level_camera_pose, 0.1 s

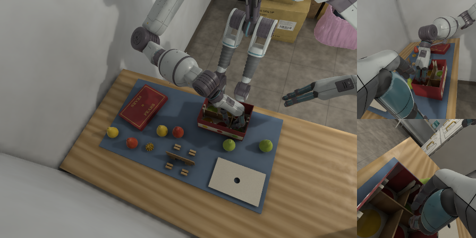R 136 877 396, -1 97 -23, 91 -8 -40, 15, tips 21 40 154, 30 76 154, 5 76 154. L 384 690 399, -23 94 26, 96 17 23, 119, tips 21 14 152, 30 -130 154, 6 -130 154. Base. Camera 965, -12 89 43, 99 13 0
R534719349499597477591492460015t500500500i500500500m500500500 L596673350477594526596517523119t500500500i500500500m500500500 B500500500

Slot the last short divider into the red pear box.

R534711349499597478591492460015t500499500
